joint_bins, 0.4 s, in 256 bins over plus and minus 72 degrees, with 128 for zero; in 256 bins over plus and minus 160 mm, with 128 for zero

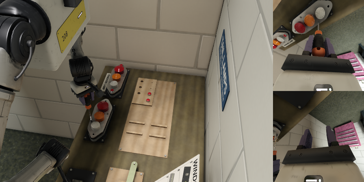R joints -1 55 -85 118 -148 54 101, -4 -206 116, -38 23 -90, -51 -86 0, 44. L joints -27 25 -61 130 -12 -96 20, 44 76 195, 0 0 -100, -66 -75 0, 31. Torso joints 693. Camera 423 -656 1010, -15 70 -70, 98 20 -1

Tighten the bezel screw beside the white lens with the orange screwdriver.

128 128 128 128 128 128 128 120 152 136 102 128 140 124 72 1 127
